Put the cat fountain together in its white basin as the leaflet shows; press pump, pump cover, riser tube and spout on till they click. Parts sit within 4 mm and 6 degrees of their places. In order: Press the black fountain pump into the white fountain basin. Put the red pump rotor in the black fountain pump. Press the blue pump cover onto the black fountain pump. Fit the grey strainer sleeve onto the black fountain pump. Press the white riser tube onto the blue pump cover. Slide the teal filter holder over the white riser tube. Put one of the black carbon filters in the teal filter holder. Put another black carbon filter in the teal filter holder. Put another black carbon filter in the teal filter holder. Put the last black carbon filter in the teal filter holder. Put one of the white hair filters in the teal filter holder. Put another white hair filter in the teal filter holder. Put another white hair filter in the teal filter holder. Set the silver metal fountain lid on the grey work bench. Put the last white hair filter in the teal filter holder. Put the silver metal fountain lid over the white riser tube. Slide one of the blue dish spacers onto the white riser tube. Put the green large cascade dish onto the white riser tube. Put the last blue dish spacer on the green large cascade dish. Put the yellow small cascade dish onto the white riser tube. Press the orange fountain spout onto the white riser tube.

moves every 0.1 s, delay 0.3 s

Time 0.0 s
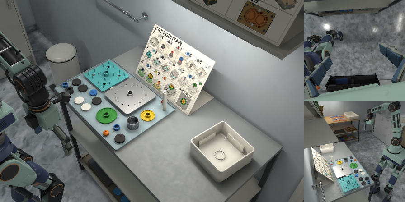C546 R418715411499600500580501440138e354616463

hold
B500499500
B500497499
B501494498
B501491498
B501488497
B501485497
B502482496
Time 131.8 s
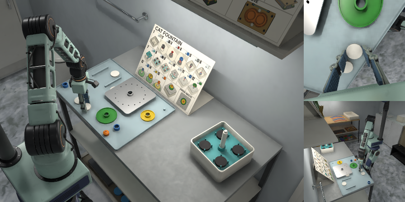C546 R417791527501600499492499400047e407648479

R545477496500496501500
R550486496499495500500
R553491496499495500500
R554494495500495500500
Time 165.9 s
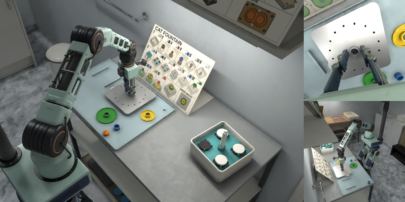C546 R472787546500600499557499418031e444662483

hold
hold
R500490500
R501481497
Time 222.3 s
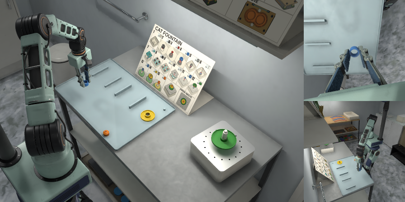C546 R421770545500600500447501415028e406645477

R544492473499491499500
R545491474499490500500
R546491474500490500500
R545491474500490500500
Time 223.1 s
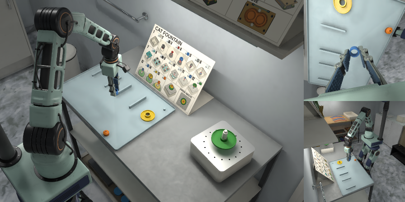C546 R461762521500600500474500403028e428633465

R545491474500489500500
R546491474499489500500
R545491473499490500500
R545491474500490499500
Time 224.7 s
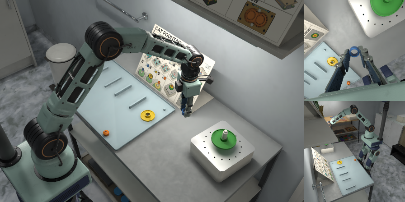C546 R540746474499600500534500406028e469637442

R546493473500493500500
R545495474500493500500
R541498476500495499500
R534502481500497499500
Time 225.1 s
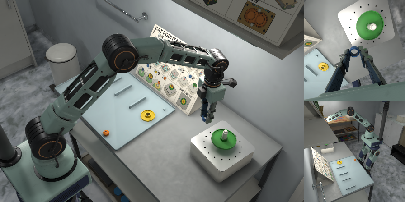C546 R560743463499600499545500411028e481646437

R521508489
R508513496
R501509500
hold
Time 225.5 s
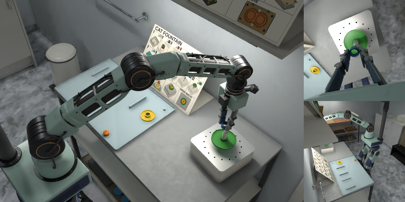C546 R574744454498600499550500413028e491658433

hold
hold
R499501500
R499503500
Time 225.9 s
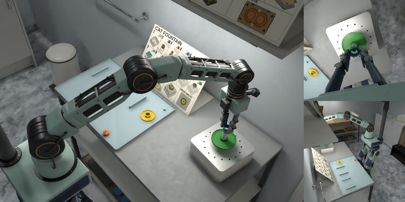C546 R574746454499600499550499413028e491658433

R500504500
R500505501
R500506500
R500506500
R500506500
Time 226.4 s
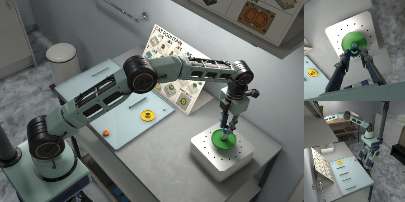C546 R574748454499600499550499413028e491659433

R500506500
R500506500
R500504500
R500502500
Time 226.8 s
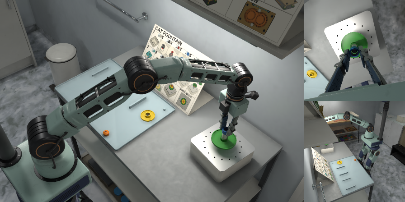C546 R574751454499600499550499413028e492659434

hold
hold
R500505500
R500511500
R500514500
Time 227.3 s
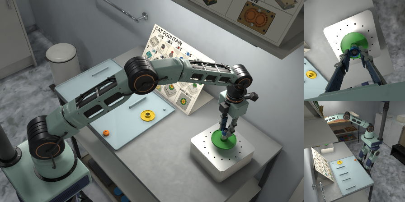C546 R574752454499600499550499413028e492660434

R500512500
R500509500
R500507500
hold
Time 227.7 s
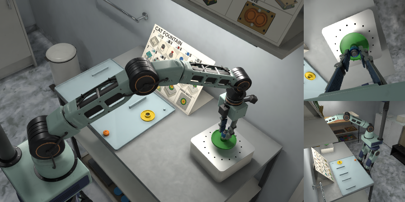C546 R574756454499600499550499413028e493662434

hold
hold
R500500500500499500511
hold
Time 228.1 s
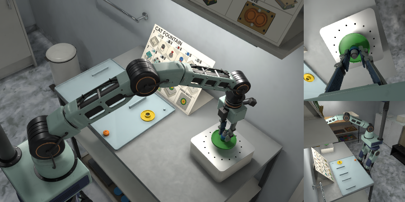C546 R574759454499600499550499413028e493662434

hold
hold
hold
hold
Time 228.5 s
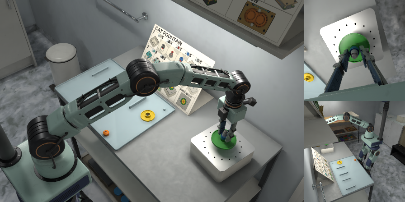C546 R574759454499600499550499414040e493662434

R500495500
R500485500
R498472501
R495460504
R484463512
R470480522
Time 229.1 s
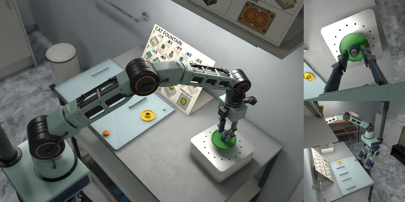C546 R574754454499600499550499414040e492659434

R460499529500499500504
R458511531
R459518530500499501500
R460522529500498501500e480490517
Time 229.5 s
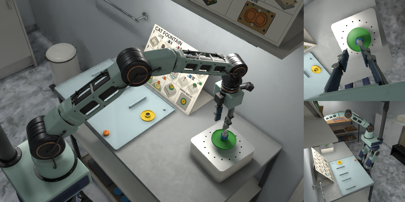C546 R565742461500600499551499414040e482647437

R460523529
R460523528500499500500
R461524528500499500500
R461524529500498501500
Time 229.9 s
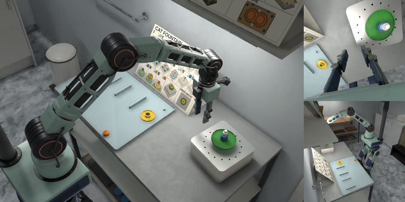C546 R547751474500600499553499415044e473642444

R460524530500498501500
R460524529
R460523528500499500500
R461523528500498500500
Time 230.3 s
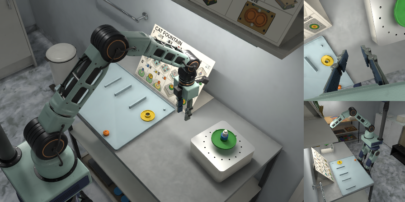C546 R530761487500600499555499416044e467641451

R461524529
R461524528500499500500
R463522527501499500500
R467520524501499500500
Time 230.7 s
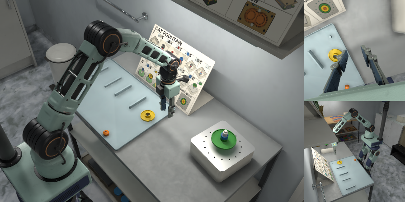C546 R512772499500600499556499417044e461643459

R475516518
R484512512
R492508506
hold
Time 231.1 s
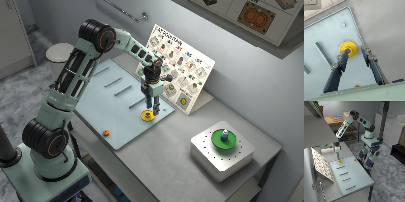C546 R497781511500600499557499418044e456647467

hold
hold
hold
R500505500
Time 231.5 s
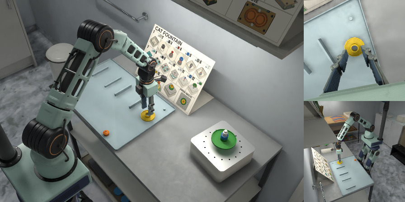C546 R494784513500600499557499418044e455648469

R500511500
R500514500
R500514499
R500511499
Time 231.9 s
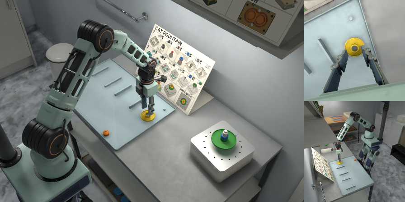C546 R494785513500600499557499418044e456650469

R500507500
R500503500
R500501500
R500500500500500500475
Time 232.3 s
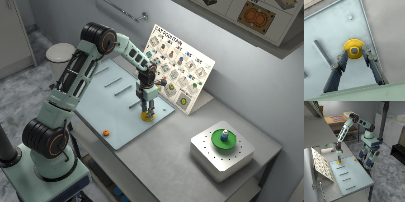C546 R494791513500600499557499418044e457653471

hold
hold
hold
hold
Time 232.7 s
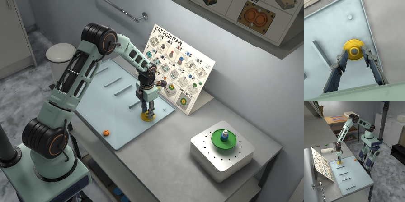C546 R494791513500600499557499418041e457653471

hold
hold
hold
R500491500
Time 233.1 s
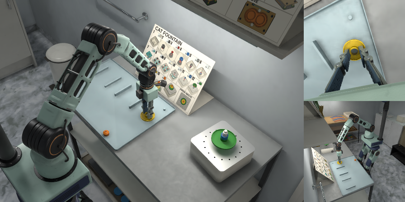C546 R494791513500600499557499418028e457653471

R502480498
R512470491
R522466484
R530468479
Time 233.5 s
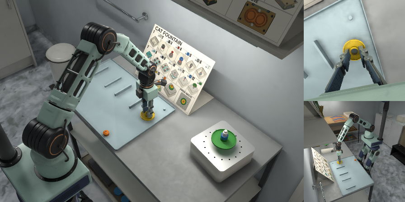C546 R495787513500600499557499418028e456650469

R534472475
R537474473
R538476473
R538477472
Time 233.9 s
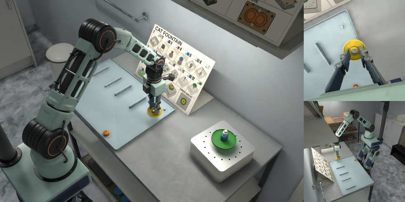C546 R507773504500600500557500418028e459643460

R539478472
R539479472
R539480472
R538480472
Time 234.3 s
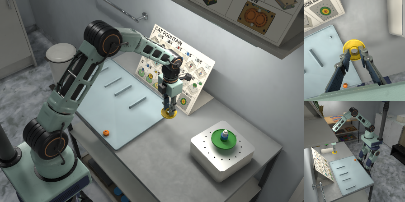C546 R523763491500600499557500418028e465640451

R539479472
R539479472
R539479472
R539480472
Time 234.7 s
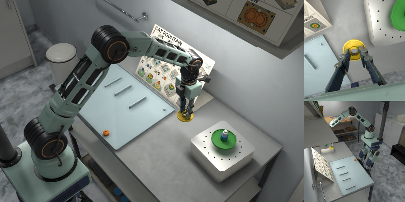C546 R540753479500600499557500418028e472641444

R539481472
R539483471
R540486471
R536495474
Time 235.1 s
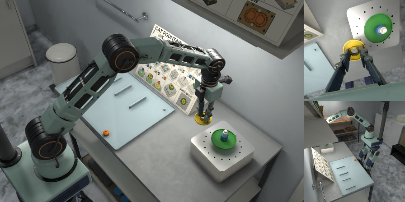C546 R557744467499600499557500418028e480645438

R530503479
R518510488
R507512495
R501508499
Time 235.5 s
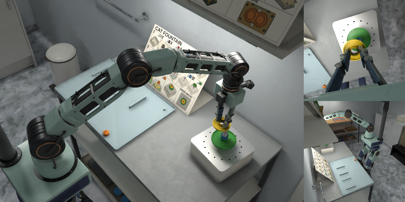C546 R572741455499600499557500418028e489655433

R500503500
hold
hold
hold
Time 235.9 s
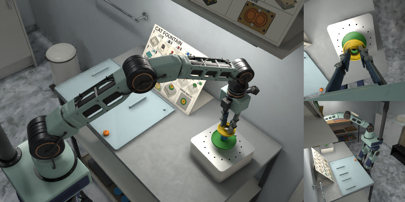C546 R574745454500600499557500418028e491657433

R500501500
R500503501
R500505501
R500505500
R500505500
R500506500
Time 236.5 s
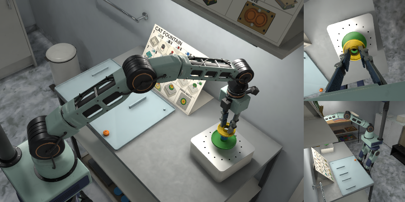C546 R574746454500600499557500418028e491658433

R500506500
R500506500
R500506500
R500506500
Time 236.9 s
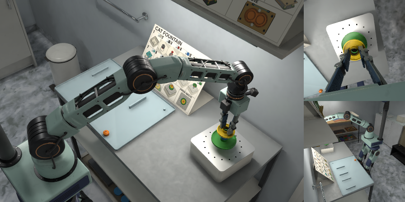C546 R574748454500600499557500418028e491659433

R500505500
R500505500
R500506500
R500505500
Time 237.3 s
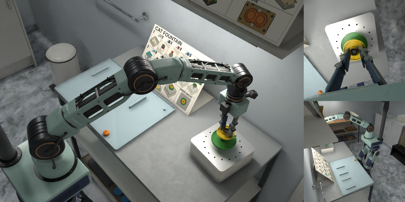C546 R574751454499600499557500418028e492659433

hold
hold
R500500500500500500511
hold
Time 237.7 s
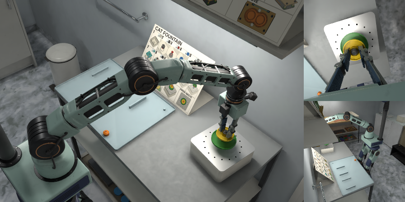C546 R574753454500600499557500418028e492660433

hold
hold
R500498500
R500490500
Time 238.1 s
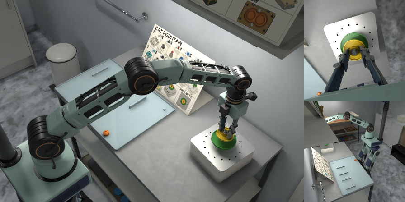C546 R574753454500600499557500418039e492660433

R497481501
R483478504
R467482507500499500500
R456492510
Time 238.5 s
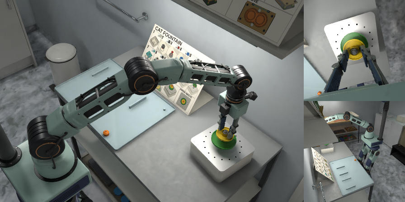C546 R574750454500600499557500418039e491658433

R451504512500499501503
R449512513500499501500
R449514512
R449515511500499501500
